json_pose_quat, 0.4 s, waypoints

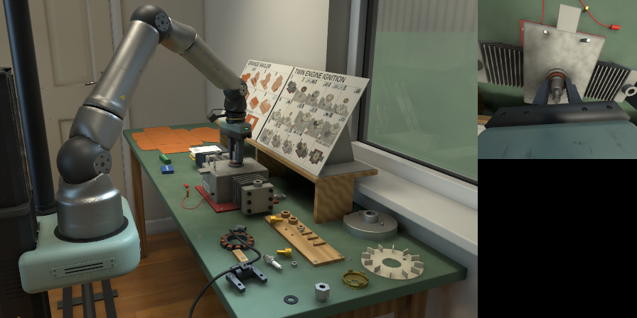R 505 293 132, 0 0 -100, -28 96 0, 32. Base. Camera 42 -991 539, 33 90 -29, 94 -35 0
{"arm": {"position": [0.505, 0.293, 0.132], "rotation": [0.001, -0.140, 0.990, -0.001], "gripper": 0.032}, "base": [0.000, 0.000, 0.000]}

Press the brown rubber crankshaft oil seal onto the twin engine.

{"arm": {"position": [0.503, 0.293, 0.150], "rotation": [0.002, -0.140, 0.990, -0.001], "gripper": 0.036}}
